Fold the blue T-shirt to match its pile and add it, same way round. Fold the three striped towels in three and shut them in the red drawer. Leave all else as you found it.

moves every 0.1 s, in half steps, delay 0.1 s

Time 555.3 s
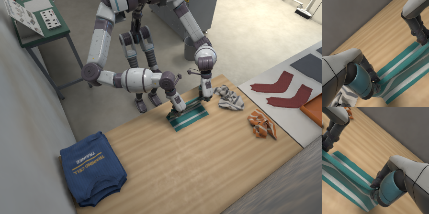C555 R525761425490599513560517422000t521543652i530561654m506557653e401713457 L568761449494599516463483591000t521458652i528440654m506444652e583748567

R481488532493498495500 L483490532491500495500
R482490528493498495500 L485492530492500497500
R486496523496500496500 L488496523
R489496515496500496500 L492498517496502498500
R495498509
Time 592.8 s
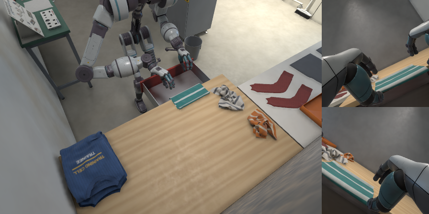C555 R516773486543574448547432443056t521520653i530596655m506596655e369748495 L552773528524566429467574558056t521480653i530404655m506404654e499760690

R499526512489506493500 L531526441505496489500e520544434
R504528502491504495500 L531528443503496492500e516540438
R516530478493502495500 L531528447499498494500e515534442
R526532459496500496500 L530530451498498496500e513528447
R528536455 L526536459498500498500e506522455
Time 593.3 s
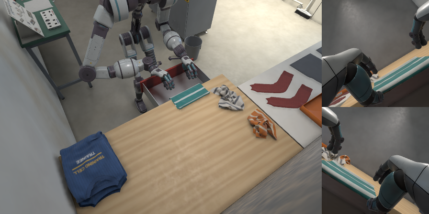C555 R517780487545566440540425448056t521520653i530596655m506596655e371753500 L561780512532566432472575560056t521480653i530404655m506404654e504772673

R525536462498500498500 L521538468496500498500e499516464
R514534475 L512534481e496510476
R507528487 L505526491e495506486
L502516498e495504494
R500504500 Le498502498
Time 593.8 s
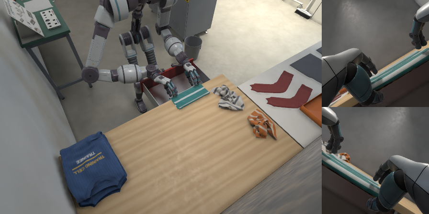C555 R523789479546564439539423449056t521520653i530596655m506596655e376755499 L565788505533564431472577558056t521480653i530404655m506404654e504775665

R500500500
hold
hold
R502500498 L502500496
R505500493 L505502493
R509502487 L509502487
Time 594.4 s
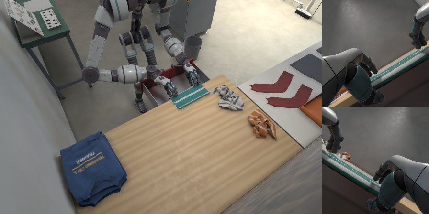C555 R523789479546564439539423449056t521520653i530596655m506596655e376755499 L566789505533564431472577558056t521480653i530404655m506404654e504776664

R510502483 L511502485
R510502481 L512500481
R512502479 L512500481
R512500479 L512500479
R512498479e511494487 L514498479
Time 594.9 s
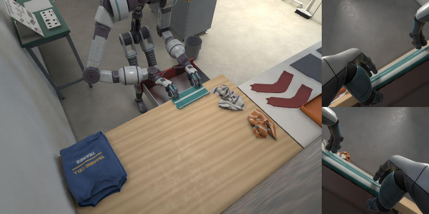C555 R526790474546564439539423449056t521520653i530596655m506596655e378755498 L568790500533564431472577558056t521480653i530404655m506404654e508778661

R512496481 L512496481
R510492483 L510492483
R507484491 L505486489
R502476496 L502478496
R500474498 L502472498t500497500
